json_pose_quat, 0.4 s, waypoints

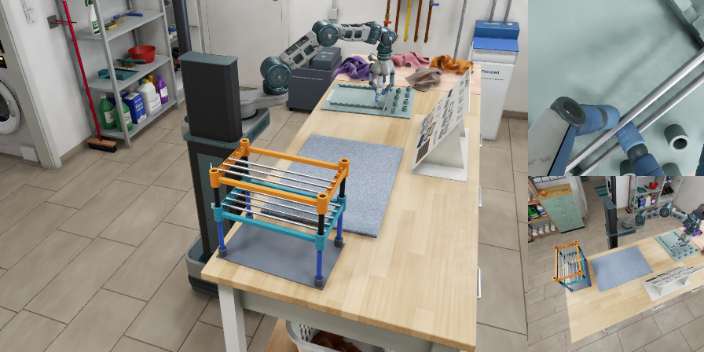R 489 -522 929, 0 0 -100, 9 -100 0, 2, tips 0 -8 156, 118 0 143, 0 13 156, -118 0 143. Base. Camera -1587 -904 1812, 75 37 -55, 41 -91 -4
{"arm": {"position": [0.489, -0.522, 0.929], "rotation": [0.002, 0.999, 0.046, 0.001], "gripper": 0.002, "thumb": [0.000, -0.008, 0.156], "index": [0.118, 0.000, 0.143], "middle": [0.000, 0.013, 0.156], "ring": [-0.118, 0.000, 0.143]}, "base": [0.000, 0.000, 0.000]}

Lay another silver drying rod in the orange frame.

{"arm": {"position": [0.362, -0.490, 0.980], "rotation": [-0.001, 0.989, -0.150, 0.002], "gripper": 0.000, "thumb": [0.000, 0.005, 0.148], "index": [0.112, 0.000, 0.147], "middle": [0.000, -0.009, 0.143], "ring": [-0.112, 0.000, 0.147]}}
